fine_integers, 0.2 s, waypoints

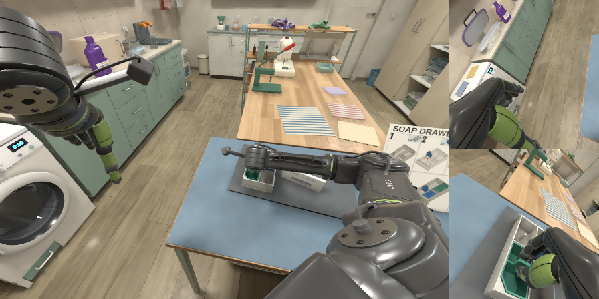R 458 -431 72, 10 -7 -99, 58 -81 11, 3, tips 15 40 123, 21 57 125, 4 59 126, -12 54 122, -28 55 109. L 427 -6 387, 0 0 -100, -100 0 0, 96, tips 15 12 123, 21 -106 124, 4 -106 125, -13 -107 122, -28 -104 102. Base. Camera 93 -49 628, 63 -42 -66, -55 -83 0
45800,-43089,7159,28996,9368,1072,295,1523,4024,12293,2058,5740,12530,382,5899,12583,-1250,5351,12201,-2769,5474,10919,42657,-636,38668,22228,-22195,-25,9600,1502,1195,12310,2111,-10563,12425,396,-10617,12531,-1256,-10692,12154,-2816,-10435,10223,0,0,0

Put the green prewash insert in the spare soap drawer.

45828,-43132,7101,28997,9369,1068,781,1523,3724,12293,2058,6040,12530,382,6199,12583,-1250,5751,12201,-2769,5874,10919,42695,-667,38652,22230,-22195,-6,9600,1501,1195,12310,2112,-10563,12425,396,-10616,12531,-1257,-10692,12153,-2816,-10435,10224,-2,0,0
